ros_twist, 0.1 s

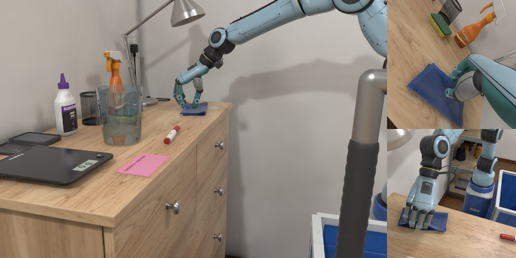R 406 733 905, 20 5 -98, -33 94 -2, 17, tips 18 38 148, 25 72 149, 5 73 149, -15 73 145, -33 76 130. Camera -811 343 1156, 92 28 -26, 29 -96 0

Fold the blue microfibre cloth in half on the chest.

twist: {linear: {x: -0.012, y: 0.020, z: 0.103}, angular: {x: 0.00, y: 0.00, z: 0.00}}
gripper: {position: 0.021}
thumb: {thumb_x: 0.002, thumb_y: -0.035, thumb_z: 0.010}
index: {index_x: 0.002, index_y: 0.043, index_z: 0.000}
middle: {middle_x: 0.000, middle_y: 0.032, middle_z: 0.000}
ring: {ring_x: 0.000, ring_y: 0.032, ring_z: 0.000}
little: {little_x: 0.000, little_y: 0.030, little_z: 0.000}
